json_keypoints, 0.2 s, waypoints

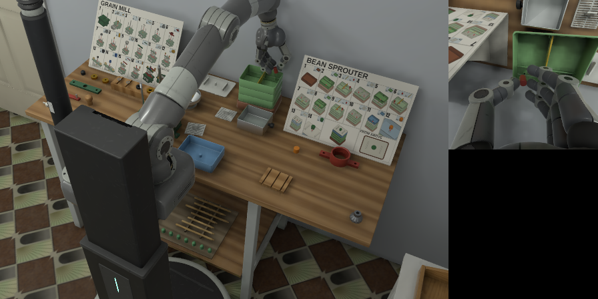R 819 -49 186, 8 -20 -98, -12 97 -21, 12, tips 0 -19 176, 30 16 178, 0 17 178, -30 16 178. Base. Camera -669 -621 1282, 63 33 -70, 48 -87 2
{"arm": {"points": [809.2, -25.3, 303.4, 820.5, -64.9, 189.5, 816.6, -33.3, 182.8], "thumb": [0.0, -18.6, 175.6], "index": [30.3, 15.8, 177.8], "middle": [0.0, 17.1, 178.3], "ring": [-30.3, 15.8, 177.8]}, "base": [0.0, 0.0, 0.000]}

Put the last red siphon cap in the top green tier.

{"arm": {"points": [808.9, -25.0, 303.5, 820.4, -63.9, 189.5, 816.7, -33.6, 183.1], "thumb": [0.0, -18.1, 176.0], "index": [30.3, 15.9, 177.7], "middle": [0.0, 15.1, 177.2], "ring": [-30.3, 15.9, 177.8]}}
